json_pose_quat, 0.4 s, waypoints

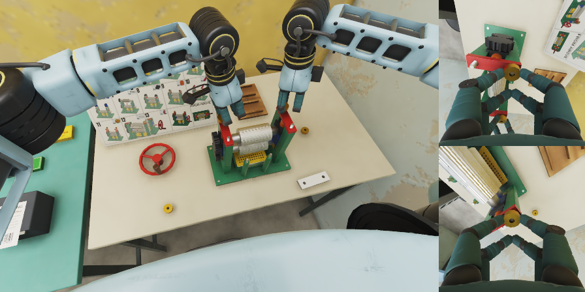R 430 -286 226, -10 -14 -98, 82 -58 0, 20, tips 18 -18 130, 19 18 131, -19 6 126, -19 -5 126. L 442 -120 227, 2 -16 -99, 99 16 0, 20, tips 19 18 130, 19 -18 131, -19 -6 126, -19 6 126. Base. Camera 119 -18 649, 48 -11 -87, -23 -97 0
{"right": {"position": [0.430, -0.286, 0.226], "rotation": [0.040, 0.885, 0.458, -0.078], "gripper": 0.020, "thumb": [0.018, -0.018, 0.130], "index": [0.019, 0.018, 0.131], "middle": [-0.019, 0.006, 0.126], "ring": [-0.019, -0.005, 0.126]}, "left": {"position": [0.442, -0.120, 0.227], "rotation": [0.062, 0.644, 0.760, -0.056], "gripper": 0.020, "thumb": [0.019, 0.018, 0.130], "index": [0.019, -0.018, 0.131], "middle": [-0.019, -0.006, 0.126], "ring": [-0.019, 0.006, 0.126]}, "base": [0.000, 0.000, 0.000]}

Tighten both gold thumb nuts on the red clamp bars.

{"right": {"position": [0.423, -0.271, 0.226], "rotation": [-0.007, 0.995, -0.054, -0.087], "gripper": 0.005, "thumb": [0.018, -0.003, 0.124], "index": [0.019, -0.004, 0.121], "middle": [-0.019, -0.002, 0.122], "ring": [-0.019, 0.003, 0.123]}, "left": {"position": [0.427, -0.114, 0.226], "rotation": [0.031, 0.936, 0.341, -0.083], "gripper": 0.005, "thumb": [0.018, 0.003, 0.125], "index": [0.019, 0.006, 0.121], "middle": [-0.019, 0.003, 0.122], "ring": [-0.019, -0.002, 0.122]}}
